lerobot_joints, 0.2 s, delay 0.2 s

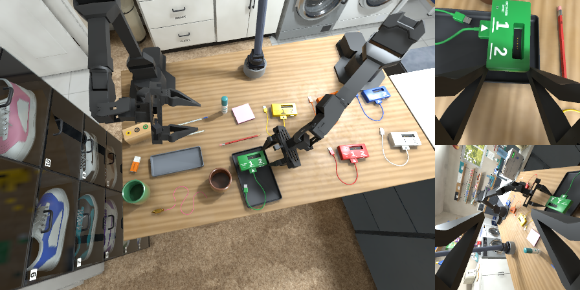R joints 4 0 102 -104 -85 -41, 406 -250 314, -3 97 -25, 49 -21 -84, 66. L joints 46 40 73 32 39 126, 440 -21 38, 11 -59 -80, -98 -18 0, 54. Camera 657 -199 748, -37 0 -93, 7 100 -3
{"right_j1.pos": 3.7, "right_j2.pos": -0.1, "right_j3.pos": 102.4, "right_j4.pos": -103.7, "right_j5.pos": -84.8, "right_j6.pos": -40.6, "right_grip.pos": 100, "left_j1.pos": 46.0, "left_j2.pos": 40.1, "left_j3.pos": 73.3, "left_j4.pos": 32.1, "left_j5.pos": 39.0, "left_j6.pos": 126.1, "left_grip.pos": 83}

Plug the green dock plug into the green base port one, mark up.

{"right_j1.pos": 3.7, "right_j2.pos": -0.2, "right_j3.pos": 102.4, "right_j4.pos": -103.7, "right_j5.pos": -84.8, "right_j6.pos": -40.6, "right_grip.pos": 100, "left_j1.pos": 45.3, "left_j2.pos": 41.9, "left_j3.pos": 72.9, "left_j4.pos": 34.9, "left_j5.pos": 38.4, "left_j6.pos": 121.6, "left_grip.pos": 76}
